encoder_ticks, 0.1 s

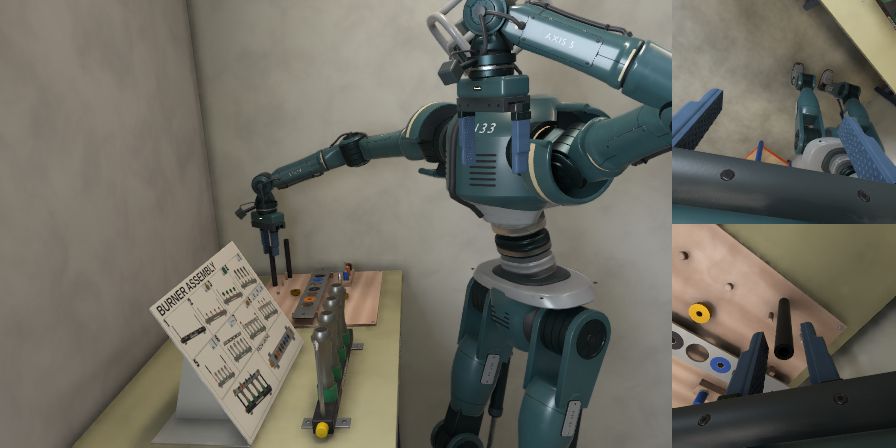R joints 64 77 -83 48 -82 73 -51, 369 -691 114, 0 0 -100, 34 -94 0, 32. L joints 146 71 -103 119 127 -115 54, 290 308 475, 1 0 -100, 0 -100 0, 110. Torso joints 478. Base. Camera 842 1045 615, -36 -90 -24, -92 39 -8
2777,2923,1106,2589,1118,2876,1467,32,3715,2851,873,3398,3493,737,2667,110,478,0,0,2048

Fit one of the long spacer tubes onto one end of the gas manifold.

2777,2922,1106,2588,1118,2876,1467,0,3715,2850,873,3397,3493,737,2668,110,478,0,0,2048
